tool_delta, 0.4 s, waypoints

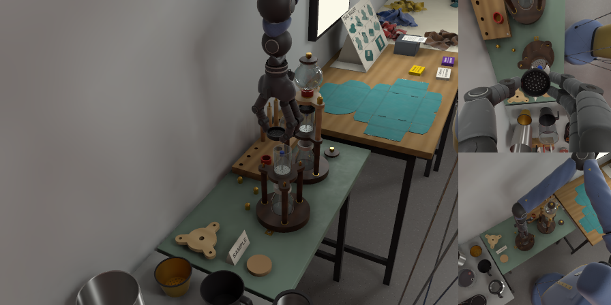R 90 662 1076, -1 100 0, 75 1 -66, 48, tips 0 -36 176, 15 35 178, -15 35 178. Base. Camera 946, -4 56 83, 100 7 0

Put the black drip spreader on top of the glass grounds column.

R511513532499500500485t500509498i500492498m500493499 B500500500
